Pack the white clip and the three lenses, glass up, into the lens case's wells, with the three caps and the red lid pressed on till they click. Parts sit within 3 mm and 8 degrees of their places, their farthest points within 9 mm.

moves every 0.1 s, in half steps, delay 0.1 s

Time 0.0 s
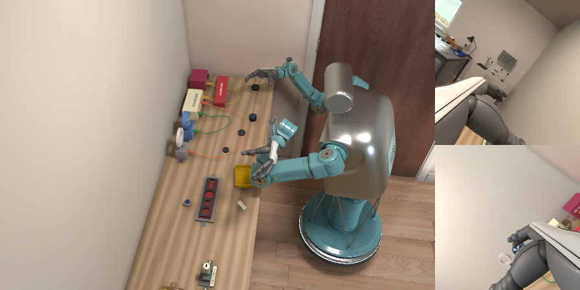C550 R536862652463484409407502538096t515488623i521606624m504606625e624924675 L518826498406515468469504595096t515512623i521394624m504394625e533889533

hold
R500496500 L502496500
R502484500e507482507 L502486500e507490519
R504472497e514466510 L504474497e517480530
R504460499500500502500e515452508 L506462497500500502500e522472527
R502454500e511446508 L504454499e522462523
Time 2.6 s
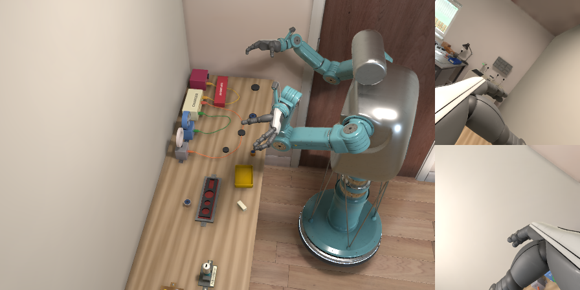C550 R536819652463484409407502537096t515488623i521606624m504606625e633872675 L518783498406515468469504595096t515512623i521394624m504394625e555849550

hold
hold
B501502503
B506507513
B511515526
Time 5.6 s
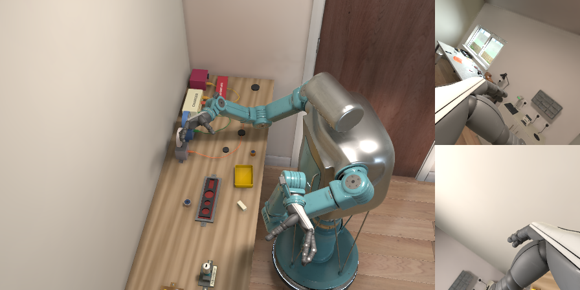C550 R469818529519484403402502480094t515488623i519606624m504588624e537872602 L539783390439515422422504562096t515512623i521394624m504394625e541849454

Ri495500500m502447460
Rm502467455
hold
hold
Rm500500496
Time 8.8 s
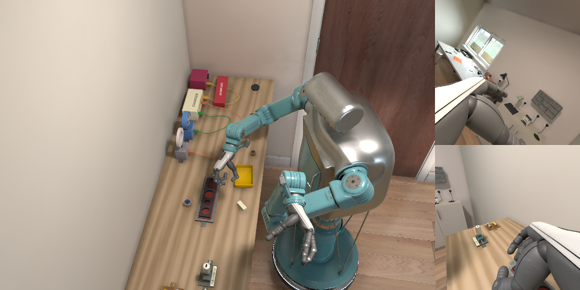C550 R500885512525579444412494452012t517526606i518563606m506543573e545876609 L539783390439515422421504562096t515512623i521394624m504394625e541849454

R539576491533490515500t500501500i499503501m500500501
R539578491530490516500
R538584493528490515500m500500501
R536586494526490514500
R526578496522492510500
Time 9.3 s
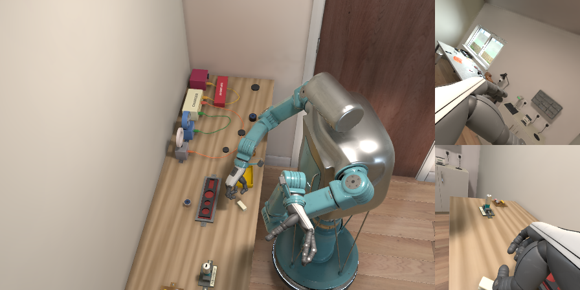C550 R509905511518593467417496444014t517526606i517568608m506543575e549880606 L539783390439515422421504562096t515512623i521394624m504394625e541849454

R516566499513494506500
R507546499505498502500
R502526501
R500512500
hold
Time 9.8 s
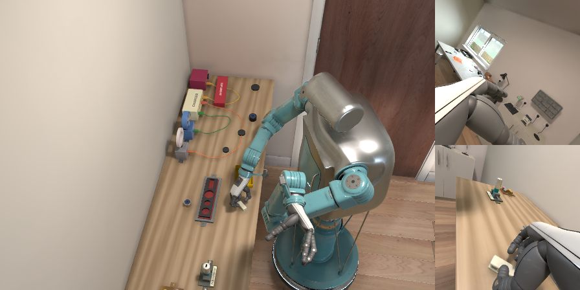C550 R511916511516595473419498442014t517526606i517568608m506543575e552882605 L539783390439515422422504562096t515512623i521394624m504394625e541849454

hold
hold
R500510500
R500520500
R500520500
R500516500t501502500i501497500
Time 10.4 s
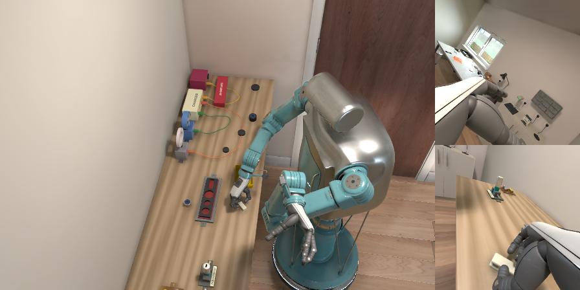C550 R511919511516595473419498442015t517526606i517568608m506543575e553883605 L539783390439515422422504562096t515512623i521394624m504394625e541849454

R500512500t501505500i501495500
Ri501495500
R500502500i500495500
Ri500495500
Rt500499500i500498499m500500499
Rt500502498i501496497m500500497
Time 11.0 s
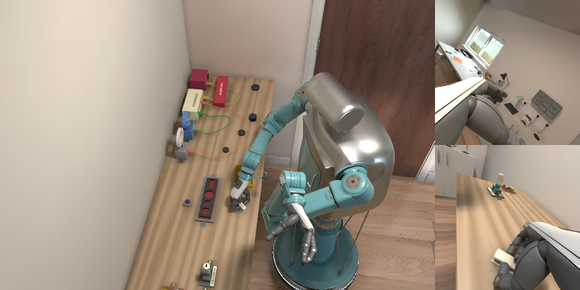C550 R511921511516595473419498442008t518530606i518562609m506543574e553883604 L539783390439515422422504562096t515512623i521394624m504394625e541849454

R500498500t500505497i501494496
R499482502501502503500i501495497m500500497
R497464503501506503500t500506498i501493498m500500497
R489454510501516507500m500500497
R477454520502526510500m500500497
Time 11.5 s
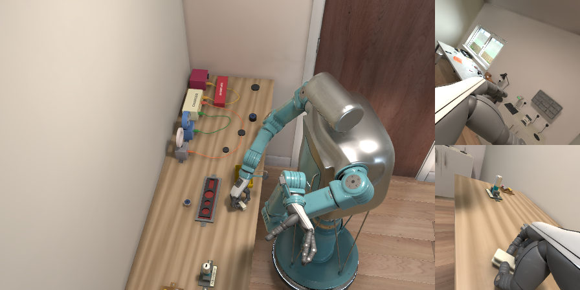C550 R511916512514595473417497445006t518531606i518561608m506543570e553883604 L539783390439515422422504562096t515512623i521394624m504394625e541849454

R465460533502532510500m500500497
R455470541502534510500
R445482548500536509500i501492496m500500497
R441490552500538504500
R437496555500538500500e497496503
